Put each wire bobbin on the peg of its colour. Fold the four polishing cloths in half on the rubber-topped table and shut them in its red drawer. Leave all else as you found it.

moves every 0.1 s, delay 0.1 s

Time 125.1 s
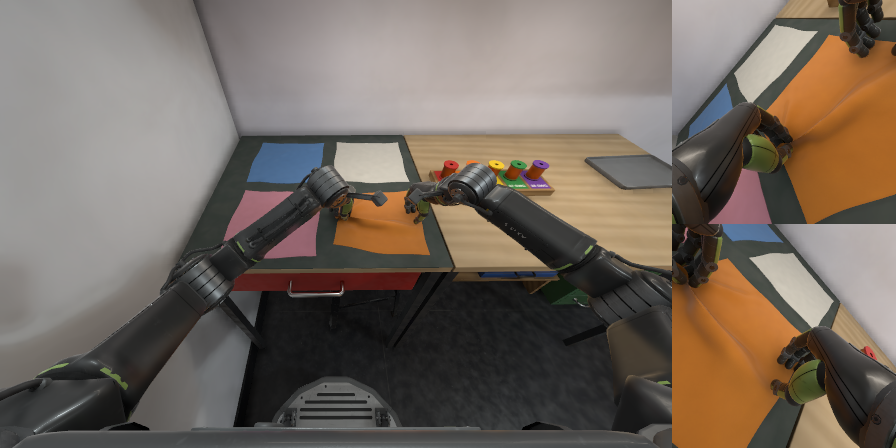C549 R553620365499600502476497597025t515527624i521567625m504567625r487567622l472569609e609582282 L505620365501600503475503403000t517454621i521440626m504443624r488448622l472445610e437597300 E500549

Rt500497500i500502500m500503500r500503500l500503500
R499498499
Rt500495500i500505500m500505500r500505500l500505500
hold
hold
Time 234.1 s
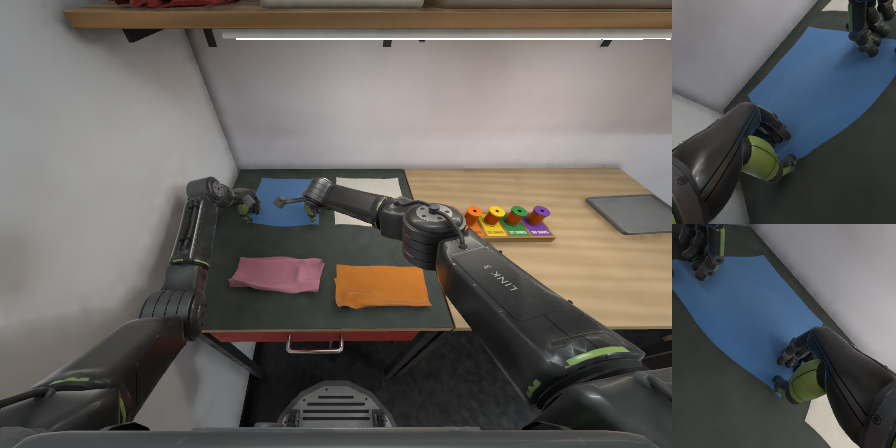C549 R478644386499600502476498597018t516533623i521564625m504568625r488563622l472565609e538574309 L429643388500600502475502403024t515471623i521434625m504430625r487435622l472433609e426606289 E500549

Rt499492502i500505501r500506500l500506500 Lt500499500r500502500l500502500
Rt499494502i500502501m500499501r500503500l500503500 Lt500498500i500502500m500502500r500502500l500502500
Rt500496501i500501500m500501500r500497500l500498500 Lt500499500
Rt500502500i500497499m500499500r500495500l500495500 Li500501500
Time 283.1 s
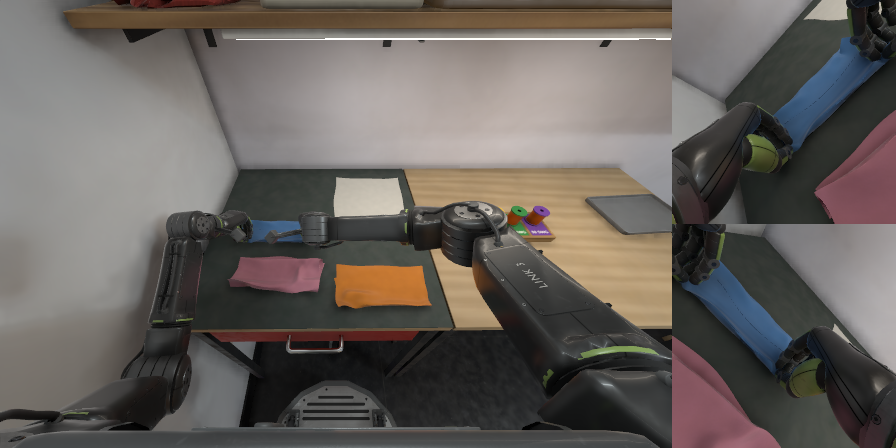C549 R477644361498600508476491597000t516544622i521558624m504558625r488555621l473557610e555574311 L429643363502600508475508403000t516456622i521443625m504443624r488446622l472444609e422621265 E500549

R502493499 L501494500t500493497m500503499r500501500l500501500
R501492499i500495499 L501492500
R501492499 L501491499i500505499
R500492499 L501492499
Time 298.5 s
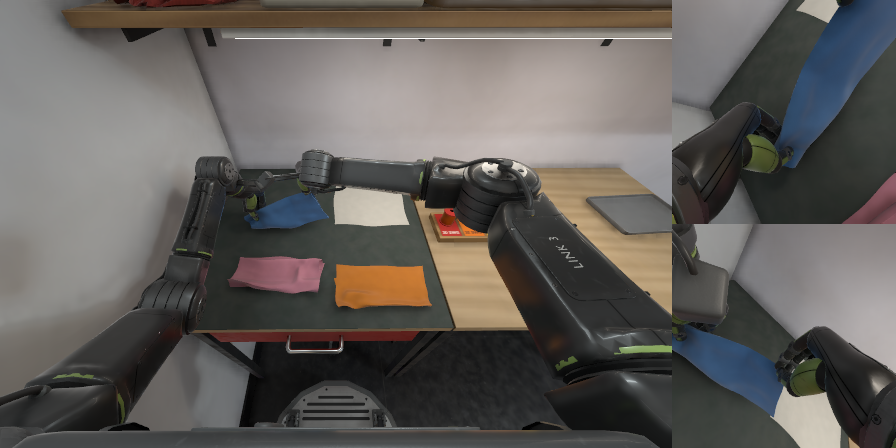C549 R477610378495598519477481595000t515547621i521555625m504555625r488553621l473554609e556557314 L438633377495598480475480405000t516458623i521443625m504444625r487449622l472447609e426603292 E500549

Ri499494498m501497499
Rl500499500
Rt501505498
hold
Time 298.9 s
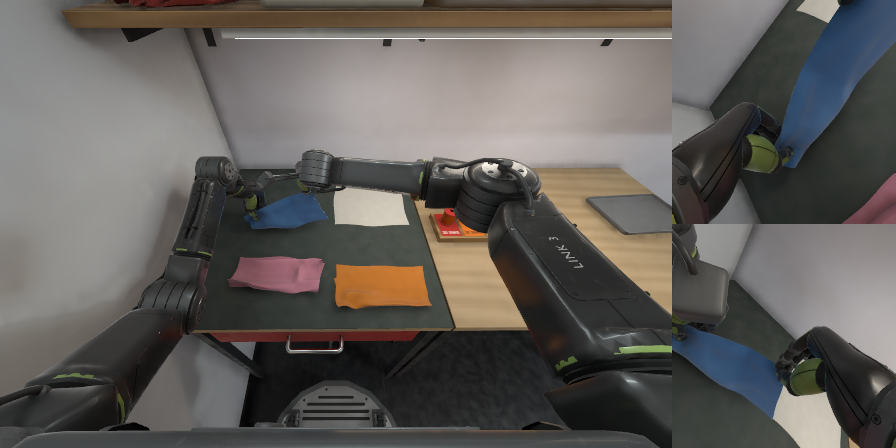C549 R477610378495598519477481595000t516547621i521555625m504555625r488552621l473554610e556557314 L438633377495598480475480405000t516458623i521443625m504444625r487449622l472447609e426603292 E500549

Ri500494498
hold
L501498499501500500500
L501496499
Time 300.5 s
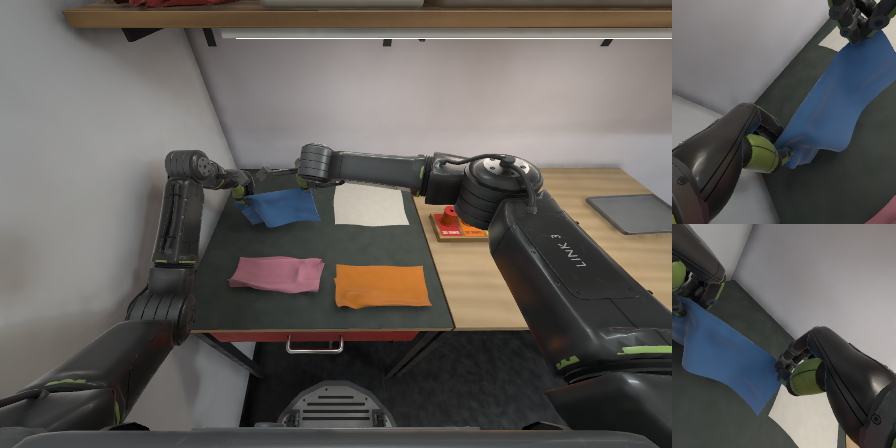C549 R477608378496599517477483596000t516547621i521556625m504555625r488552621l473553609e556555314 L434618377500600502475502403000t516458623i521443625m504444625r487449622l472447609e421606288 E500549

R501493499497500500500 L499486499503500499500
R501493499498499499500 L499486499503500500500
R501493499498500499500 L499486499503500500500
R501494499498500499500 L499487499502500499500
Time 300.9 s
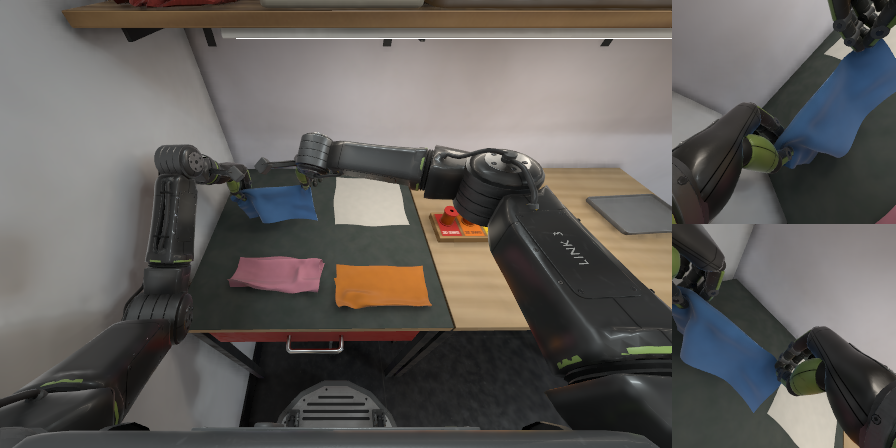C549 R477606378496599513476487596000t516547621i521556625m504555625r488552621l473553609e555553314 L433613378501600507475507403000t516458623i521443625m504444625r487449622l472447609e420606288 E500549

R501495499498500500500 L500490499502500499500
R502497500499500500500 L501494499
R502498499 L501497499
hold
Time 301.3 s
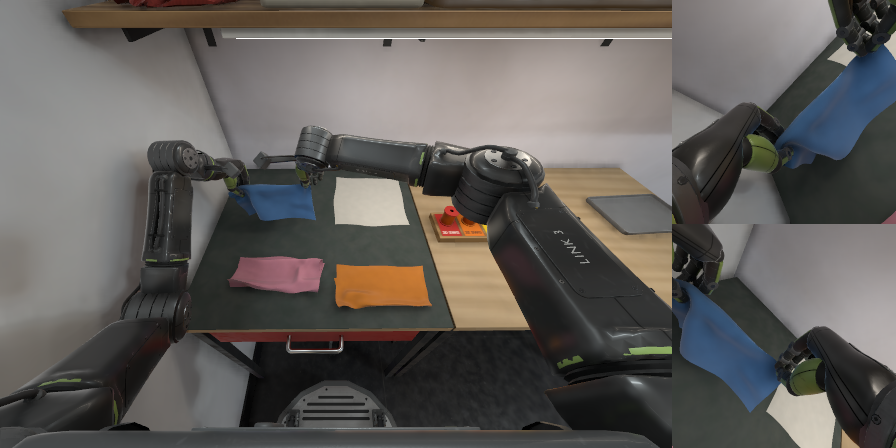C549 R478604378497599510476490597000t516547621i521555625m504555625r488552621l473553609e554552314 L433609378502600509475510404000t516458623i521443625m504444625r487449622l472447609e420605288 E500549

hold
hold
hold
hold
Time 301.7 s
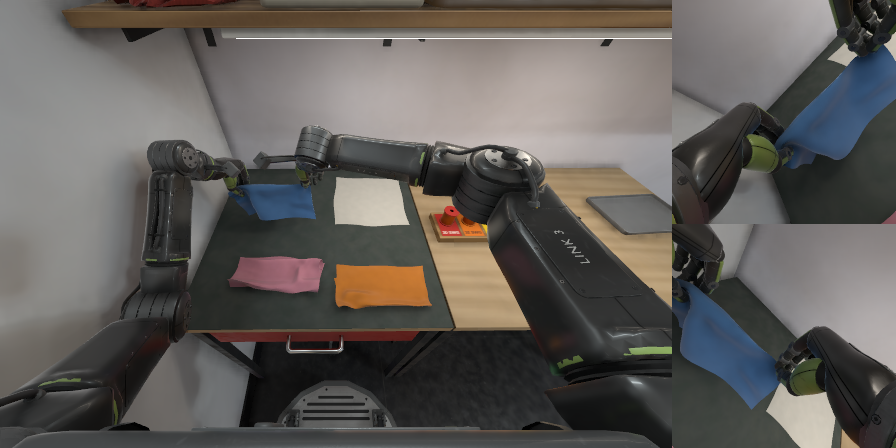C549 R478604378497599510476490596000t516547621i521555625m504555625r488552621l473553609e554552314 L433609378503600509475510404000t516458623i521443625m504444625r487449622l472447609e420605288 E500549

hold
hold
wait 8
R501499501 L501498501501500500500
R501499503501500500500 L501499503502500500500
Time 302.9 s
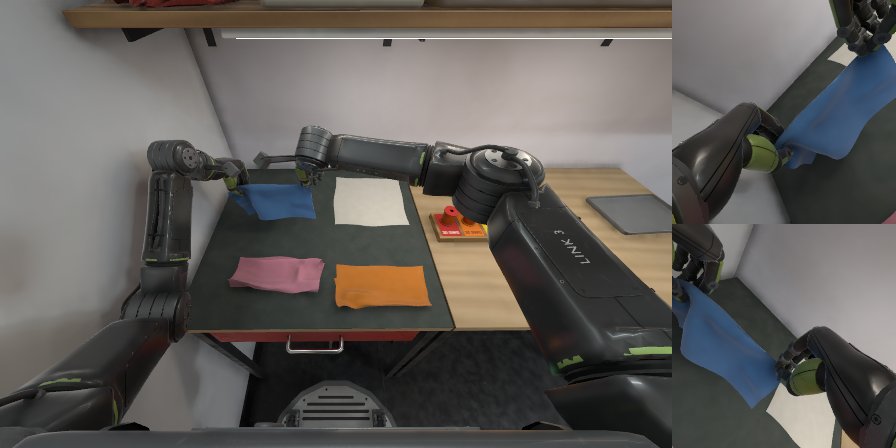C549 R478604378497599510476490597000t516547621i521555625m504555625r488552621l473553609e554552314 L433609378502600509475510404000t516458623i521443625m504444625r487449622l472447609e420605288 E500549

R501500508503500501500 L501499508503500499500
R501500513505500501500 L501499513504500499500
R501500516506500501500 L500499517506500499500
R501501518506500502500 L500499519507500499500
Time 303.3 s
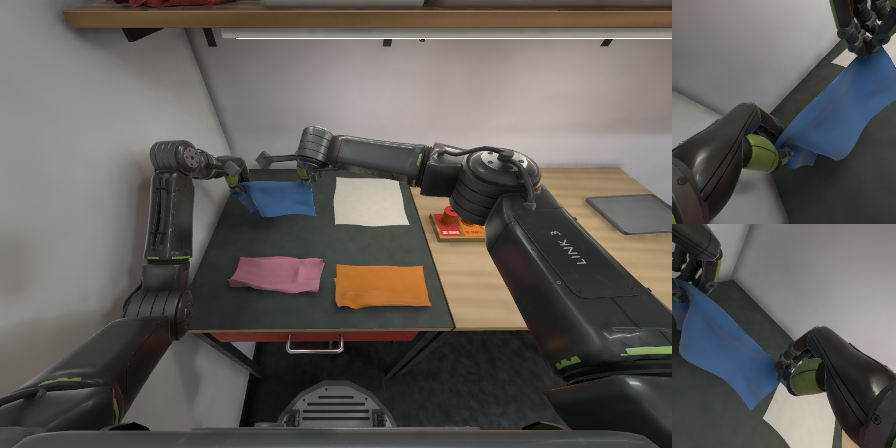C549 R478604382497599514476486596000t516547621i521555625m504555625r488552621l473553609e553553314 L433609382504599513475514404000t516458623i521443625m504444625r487449622l472447609e421604289 E500549

R502503517506500502500 L500501517507500498500
R502505514506500501500 L501503513506500498500
R501510507506500501500 L501509507505500499500i500509497
R501515500505500502500 L501515501504500499500
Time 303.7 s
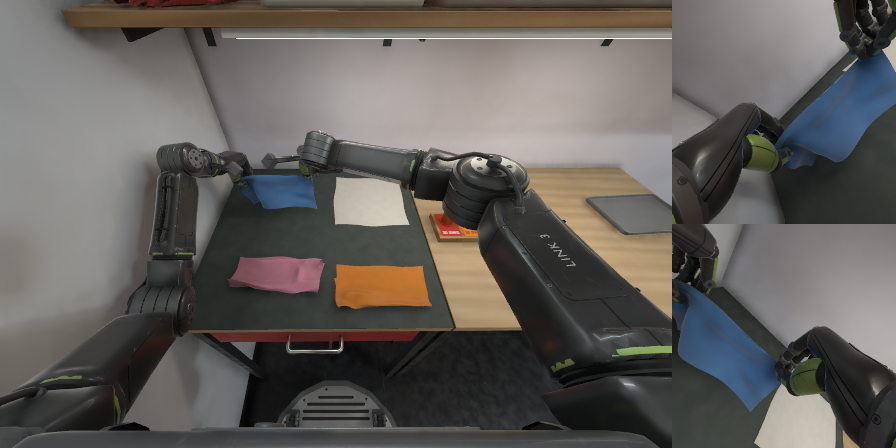C549 R478606390495597523476477594000t516547621i521555625m504555625r488552621l473553609e551555314 L433610390506597523475523406000t516458623i521443625m504444625r487449622l472447609e422604290 E500549

R502518495503500501500 L501518495504500499500
R502519492503500501500 L501518492
R501519488 L501518488502500500500
R501517485 L501517485
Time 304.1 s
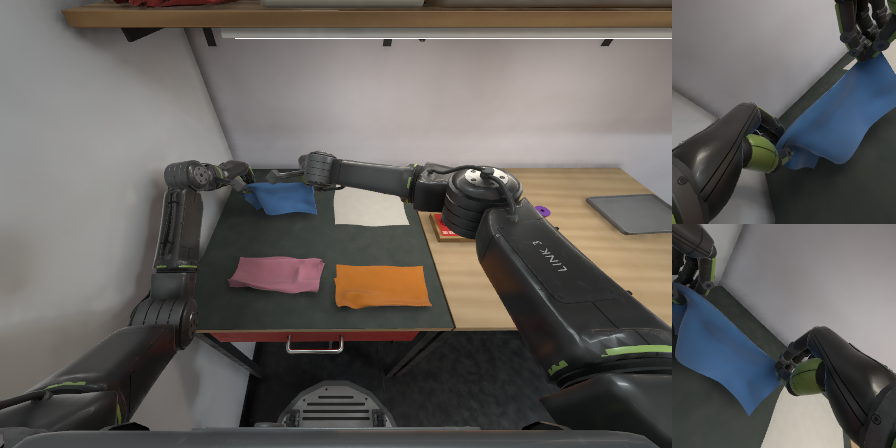C549 R478614389493596528477471593000t516547621i521555625m504555625r488552621l473553609e553561314 L433618389507596527476528407000t516458623i521443626m504444625r487449622l472447609e422609285 E500549

R501516483 L500515482
R501514482 L501513482
R501511481 L501511482
R501508482 L501508482
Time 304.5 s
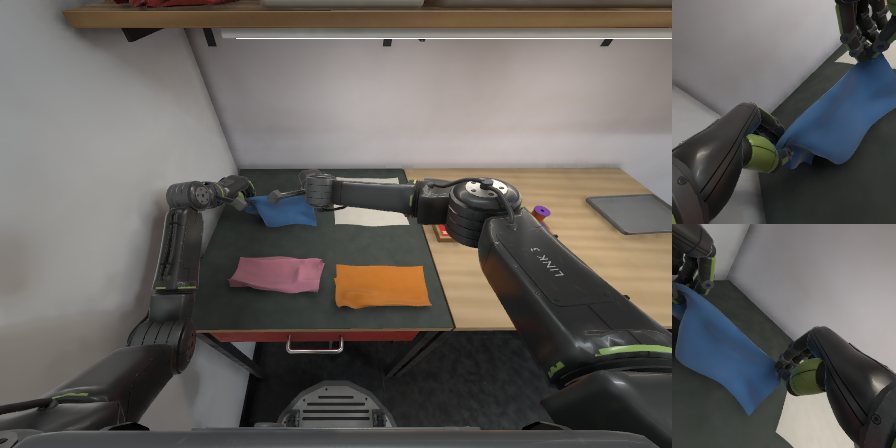C549 R478622383493596529477470593000t516547621i521555625m504555625r488552621l473553609e555565313 L433625383507596529476530408000t516458623i521443626m504444625r487449622l472447609e422615277 E500549

R501506482 L501506482
R501506482500500500500 L501505482
R501506482 L501505482
R501505483 L501505483e502508486
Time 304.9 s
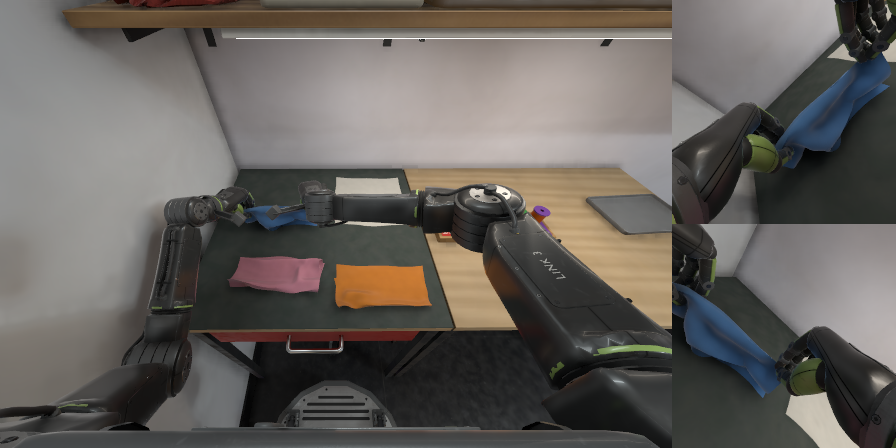C549 R477625375493595529477470593000t516547621i521555625m504555625r488552621l473553609e558567313 L433629375507596529476530408000t516458623i521443626m504444625r487449622l472447609e421619270 E500549

R501504484 L501505484e503507487
R501504486 L501504486t500490496
R501502490 L501501490
R501501494 L501500494
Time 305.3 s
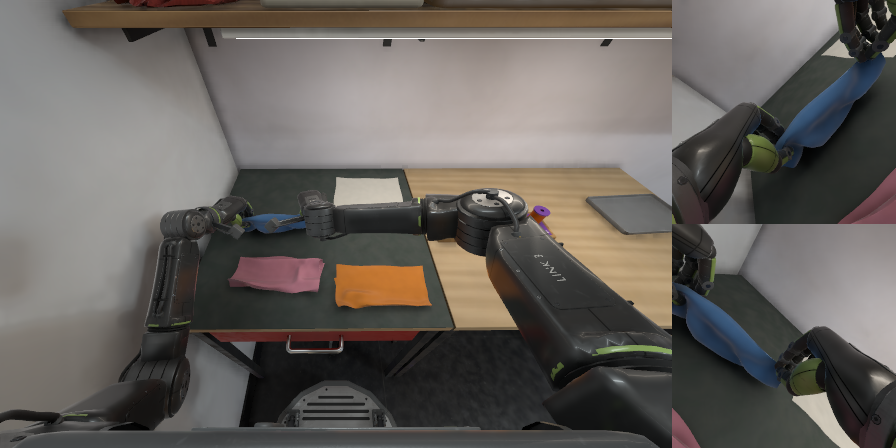C549 R478628368493595529477470593000t516547621i521555625m504555625r488552621l473553609e559569312 L433632369507596529476530408000t516458623i521443626m504444625r487449622l472447609e421622263 E500549

hold
hold
L501499499
hold
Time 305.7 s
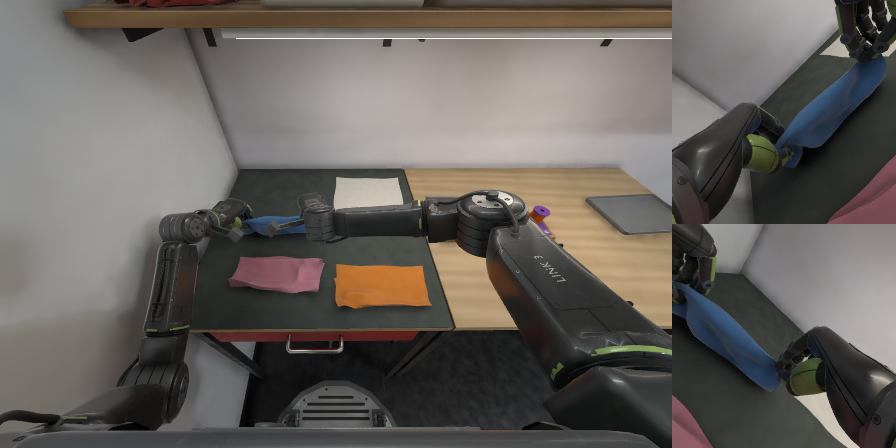C549 R478628367493596529477471593000t516547621i521555625m504555625r488552621l473553609e560569312 L433632367507596528476529407000t516458623i521443626m504444625r487449622l472447609e421622262 E500549

hold
R501497498 L501497498
R502495497 L502495497
R503490494 L503490495
R504485492499500500500 L504485492499500500500
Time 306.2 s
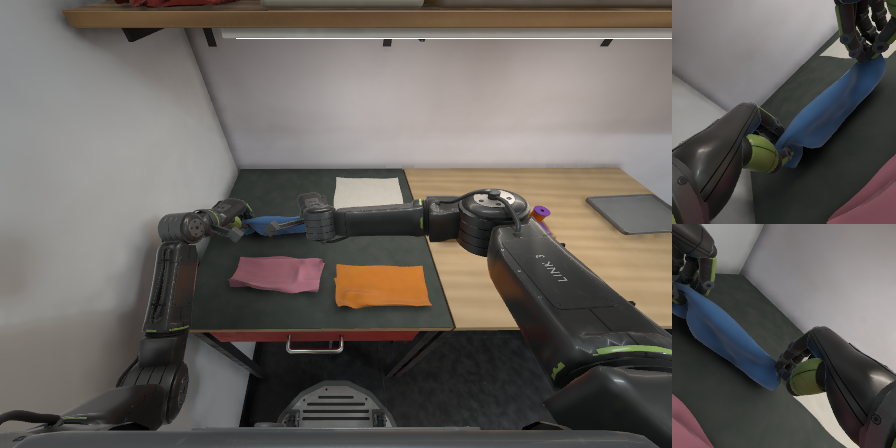C549 R478627366493596529477470593000t516547621i521555625m504555625r488552621l473553609e560569312 L433631367507596528476529408000t516458623i521443626m504444625r487449622l472447609e421622262 E500549

R505482490498500500500 L505482490498500501500
R506480490498500499500 L506480490
R506481490 L506480490498500501500
R505480490499500500500 L506480490
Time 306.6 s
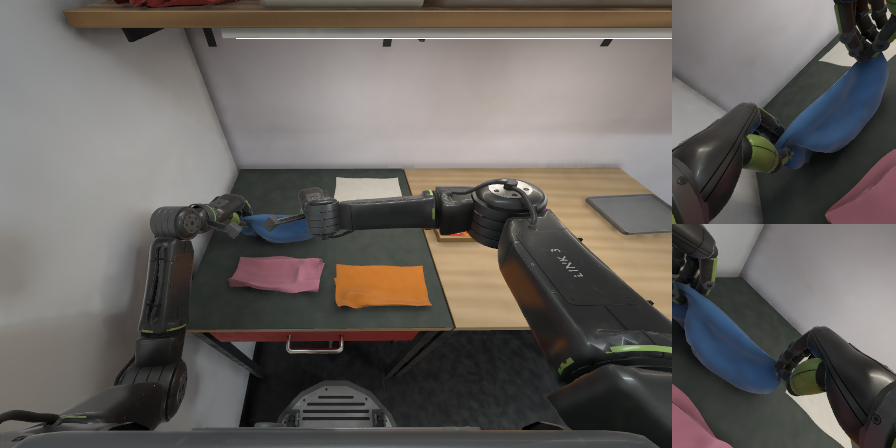C549 R480620363494596527477473593000t516547621i521555625m504555625r488552621l473553609e563564313 L435623363507596526476527407000t516458623i521443626m504444625r487449622l472447609e420622263 E500549

R506481488498500500500 L506480489499500500500
R508482487 L507482487499500500500
R509485485 L509485485499500500500
R510488484 L511488484
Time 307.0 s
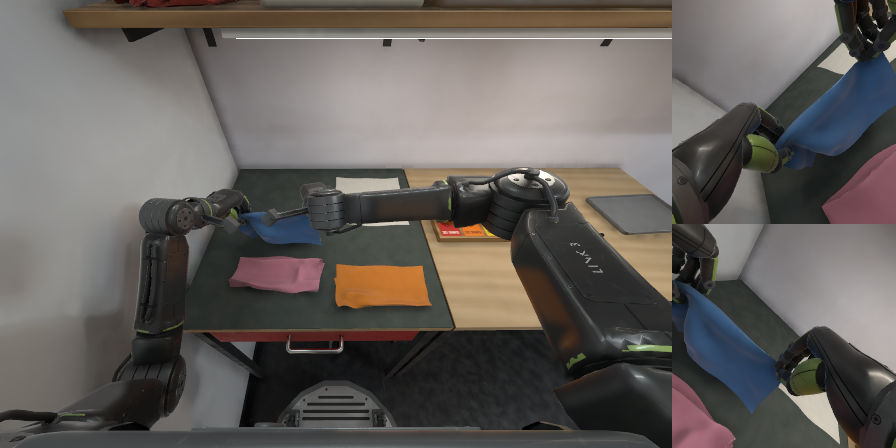C549 R482612357494597525477474594000t516547621i521555625m504555625r488552621l473553609e567560313 L437616358506597525476526406000t516458623i521443626m504444625r487449622l472447609e420621264 E500549

R511492484499500500500e510498498 L512491484499500500500
R511495486e509500498 L511495486
R508501493498500499500e507503498 L508501493498500501500
R504506500497500499500e502504499 L505506500497500501500
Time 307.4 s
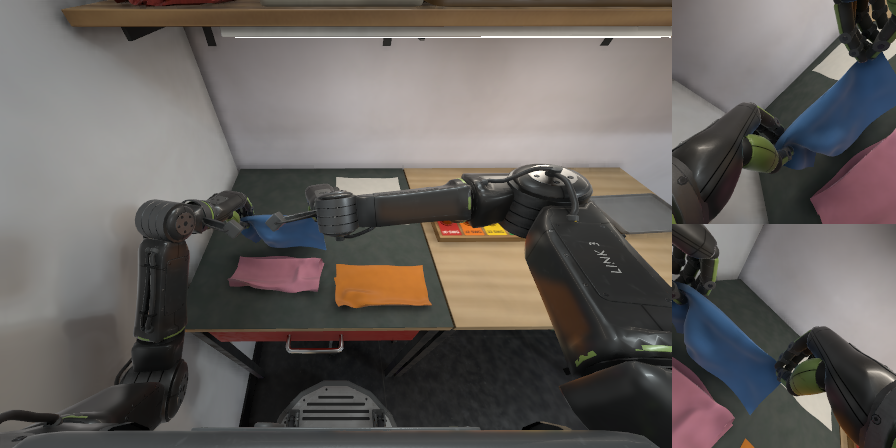C549 R487609351494597524476475594000t516547621i521555625m504555625r488552621l473553609e572557312 L442613352506597524476524406000t516458623i521443626m504444625r487449622l472447609e420622263 E500549

R502510506497500499500 L502509505497500501500
R501514508496500499500 L501513508496501501500
R500512511496500499500 L500512512496501501500
R500512513495500499500 L500512514495500501500
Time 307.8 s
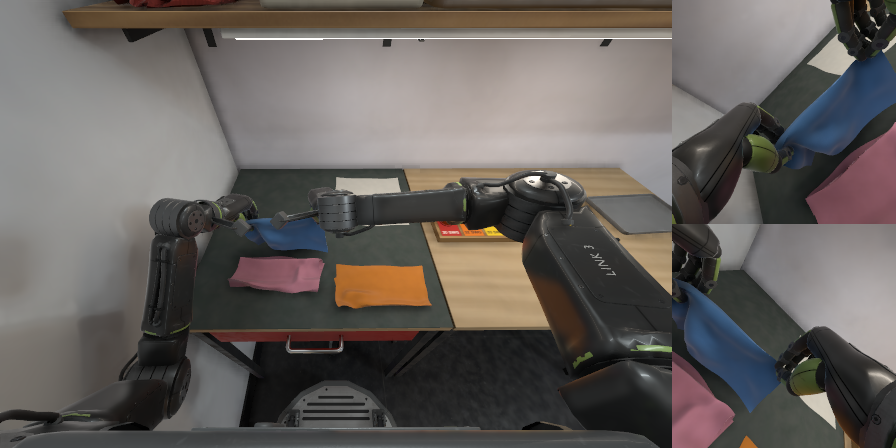C549 R487615354495598518476481595000t516547621i521555625m504555625r488552621l473553609e572560312 L442618355504598518475519405000t516458623i521443626m504444625r487449622l472447609e421621264 E500549

R501511515494500499500 L501511515494499501500
R501511517494500499500 L501511516494500502500
R501511517494500498500 L501511517495500502500
R500511517494500498500 L501511517495500502500
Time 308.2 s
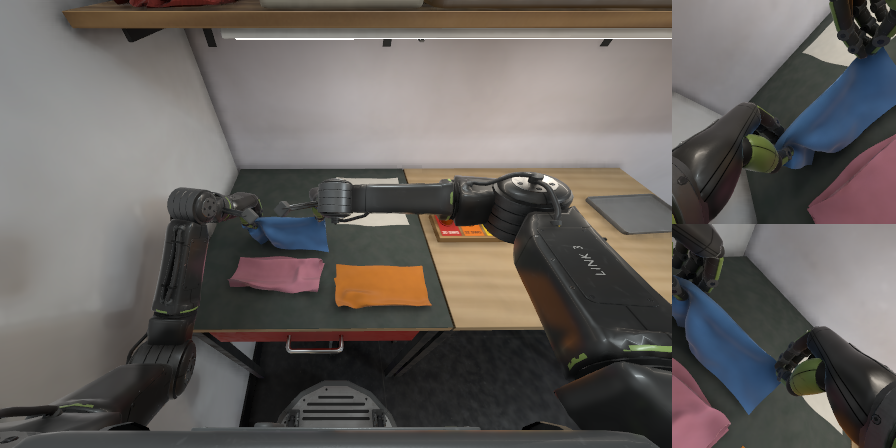C549 R487620361498600509476491597000t516547621i521555625m504555625r488552621l473553609e569561312 L442624362502600509475509404000t516458623i521443626m504444625r487449622l472447609e422619271 E500549

R500511518495500499500 L501511518494500501500
R501510519495500499500 L500510519495500501500
R501509520495500499500 L501509520495500502500
R501509520495500499500 L501509520495500502500
